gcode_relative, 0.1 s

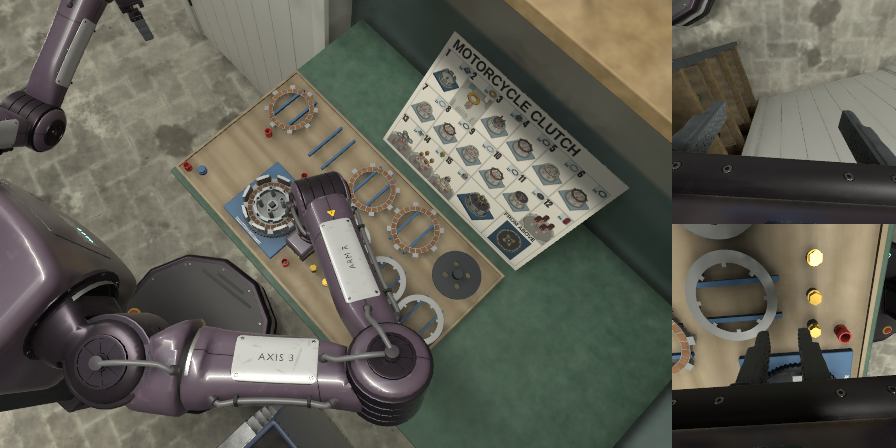R 379 -256 79, 0 0 -100, -99 17 0, 27. L 545 370 127, 0 1 -100, 50 87 0, 110. Base. Camera 221 -412 1056, 21 15 -97, 60 -80 1

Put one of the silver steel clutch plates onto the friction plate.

T1 G91 G1 X2.0 Y-8.3 Z-7.4 A-0.1 B0.0 C-0.2 S26.5
